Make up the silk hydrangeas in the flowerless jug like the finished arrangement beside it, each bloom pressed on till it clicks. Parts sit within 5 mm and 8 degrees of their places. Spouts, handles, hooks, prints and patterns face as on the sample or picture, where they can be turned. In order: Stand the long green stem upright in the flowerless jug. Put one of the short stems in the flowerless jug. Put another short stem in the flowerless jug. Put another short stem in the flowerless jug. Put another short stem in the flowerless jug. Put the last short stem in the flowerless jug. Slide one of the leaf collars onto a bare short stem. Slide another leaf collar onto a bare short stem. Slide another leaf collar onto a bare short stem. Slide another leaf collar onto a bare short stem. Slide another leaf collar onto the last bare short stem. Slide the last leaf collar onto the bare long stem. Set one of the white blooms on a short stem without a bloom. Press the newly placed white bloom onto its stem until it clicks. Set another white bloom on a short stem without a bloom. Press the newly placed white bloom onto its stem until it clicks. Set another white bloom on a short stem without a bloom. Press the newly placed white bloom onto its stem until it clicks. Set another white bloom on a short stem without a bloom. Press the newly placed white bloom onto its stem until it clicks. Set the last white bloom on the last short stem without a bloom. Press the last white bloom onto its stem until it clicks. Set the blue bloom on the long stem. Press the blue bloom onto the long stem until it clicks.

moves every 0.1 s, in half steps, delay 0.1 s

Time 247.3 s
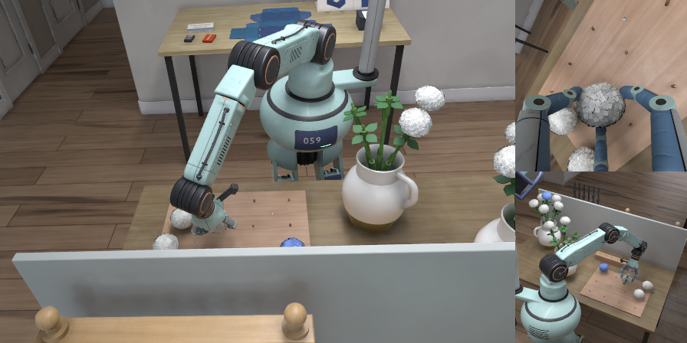C539 R459717461509586550514548414063t500461646i534519646m465520646e490612491

R512502501468488496500
R514500500468486498500
R514500500468484500500
R514500502466484500500
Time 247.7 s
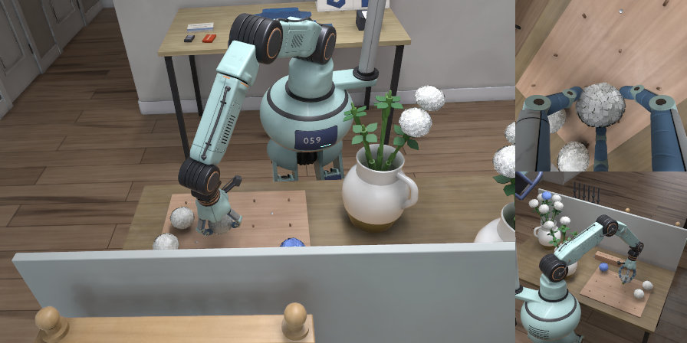C539 R461718461506596528525526407063t500461646i534519646m465520646e493598495

R514500502468486498500
R514502500468486500500
R514502500468486502500
R514502502468484502500
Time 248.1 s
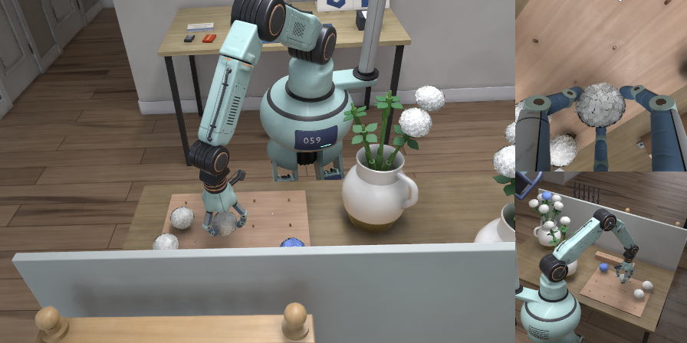C539 R464718460503600505535503406063t500461646i534519646m465520646e494587501

R512504501467484504500
R512510499469486505500
R512518499471486505500
R506524503481490504500
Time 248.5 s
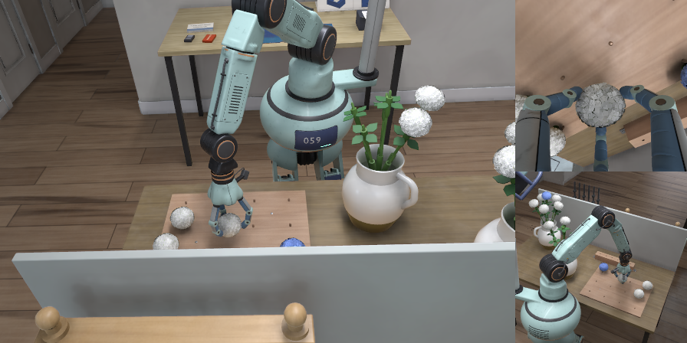C539 R467721460501598482545483412063t500461646i534519646m465520646e494583504

R502524502
R502516500
R500504498
hold
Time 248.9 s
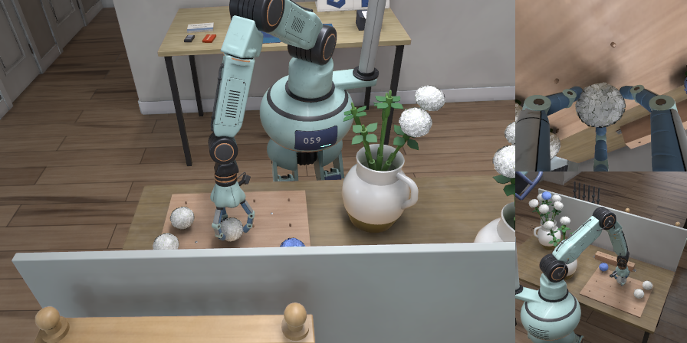C539 R467724460501598479547481414063t500461646i534519646m465520646e493585503

hold
Rt500507498i491496498m509493498
Rt500506498i493497498m507494498
R500502500t500505499i494497499m506495499
R500504500t500504499i496498499m506496499
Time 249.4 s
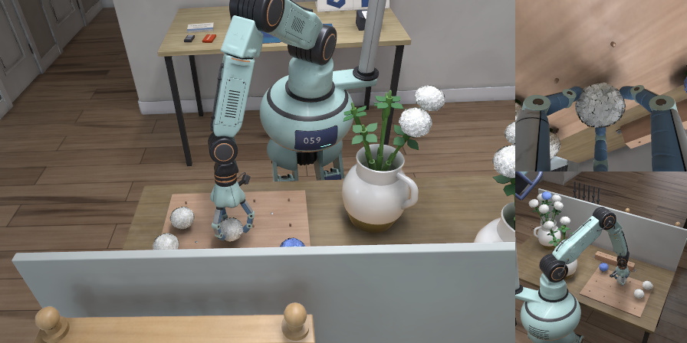C539 R467724460501598479547481414063t500461646i534519646m465519646e493585503

Ri497498500m505497499
R500504500t500504499
R500506500i497498500
R500506500t500503499m504497499
